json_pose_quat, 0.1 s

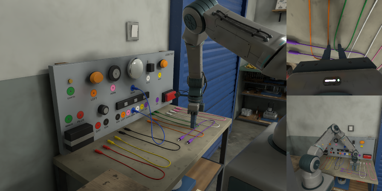R 519 -217 19, 0 0 -100, 41 -91 0, 23. Base. Camera 8 620 453, 69 -67 -29, -69 -72 0
{"arm": {"position": [0.519, -0.217, 0.019], "rotation": [0.000, -0.978, -0.209, 0.002], "gripper": 0.023}, "base": [0.000, 0.000, 0.000]}

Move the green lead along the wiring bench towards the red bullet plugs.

{"arm": {"position": [0.519, -0.217, 0.012], "rotation": [0.000, -0.978, -0.209, 0.001]}}
